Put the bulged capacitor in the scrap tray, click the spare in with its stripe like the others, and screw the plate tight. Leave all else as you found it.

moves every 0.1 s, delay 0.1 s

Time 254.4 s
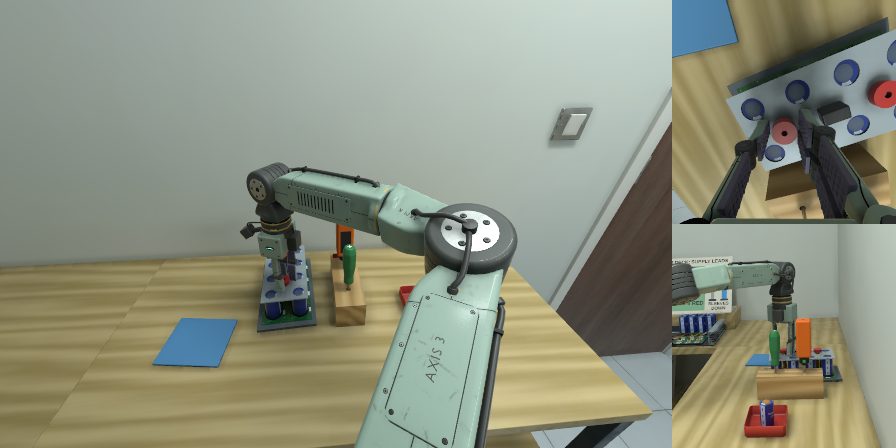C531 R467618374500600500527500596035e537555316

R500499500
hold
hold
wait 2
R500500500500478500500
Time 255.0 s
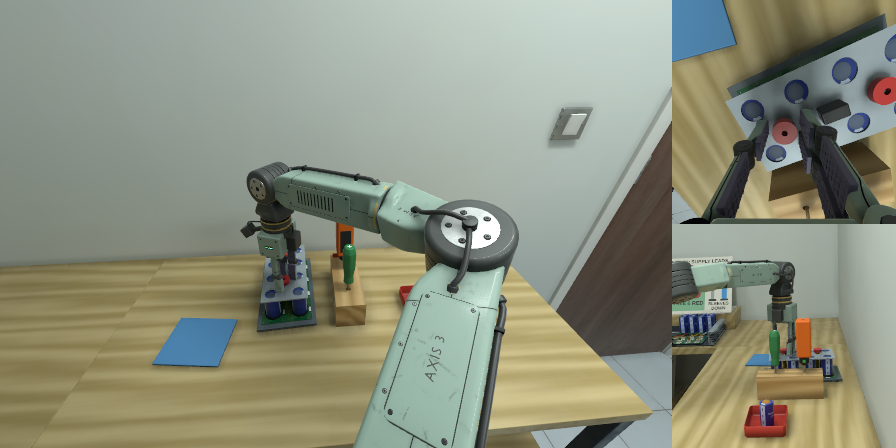C531 R467617374500600500529500596035e537554316

R500500500500455500500e503512504
R500500500500446500500
R500500500500446500500e502512504
R500501500500446500500
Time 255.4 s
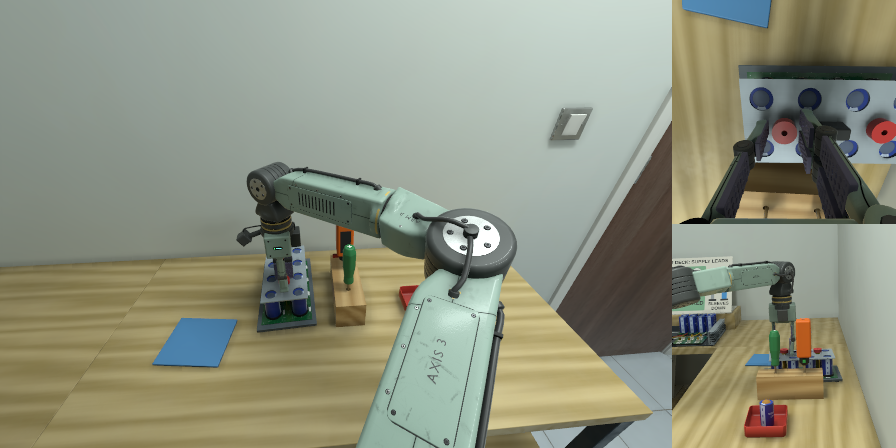C531 R467617374500600500476500597035e538558317

R500500500500445500500e501510503
R500500500500446500500
R500500500500445500500
R500500500500445500500e500509503
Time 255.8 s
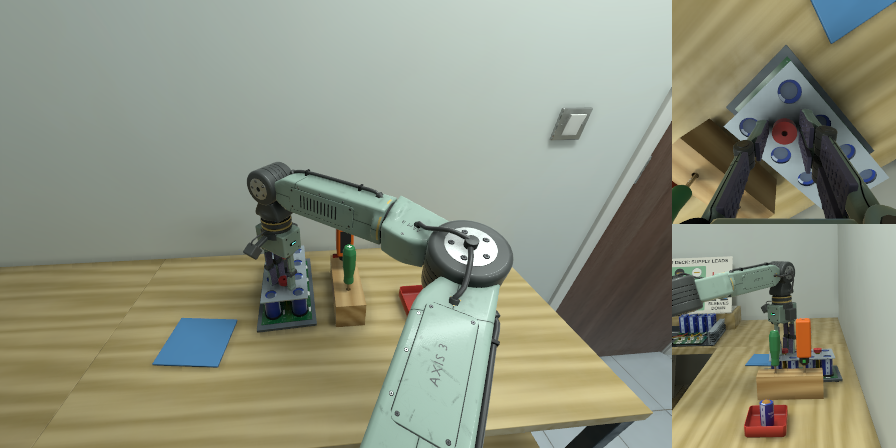C531 R467617374499600500409500541035e539565319

R500500500500446500500
R500500500500446500500
R500500500500446500500e499509503
R499500500500447500500
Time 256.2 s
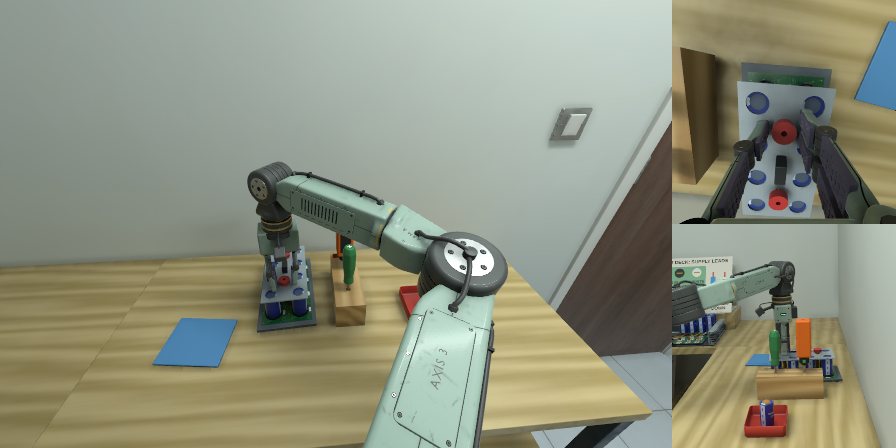C531 R467617374499600500405499470035e539568320

R499500500501446500500e499505502
R500501500501446500500
R501500500500446499500
R500500500500445499500e499507502
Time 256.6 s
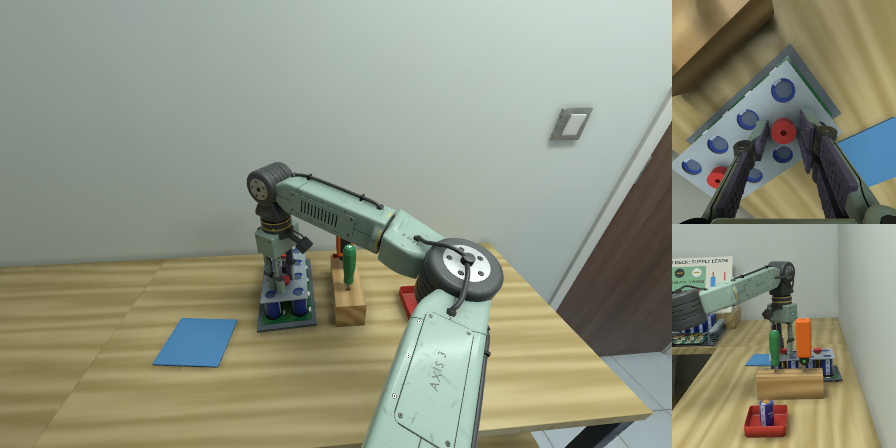C531 R467617374500600500455500411035e539571320

R500500500500446500500
R500499499500447500500e500505501
R500500500500445500500e500495499
R500500500500446500500e500490498
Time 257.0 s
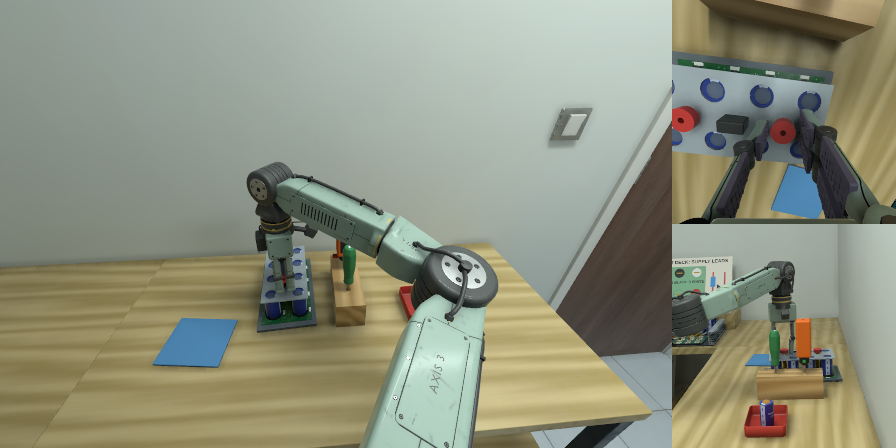C531 R467617374500600500544500410035e539574321

R500499500500446500500e500496499
R500500500500445500500
R500501500500446500500e499506502
R500500500500446500500
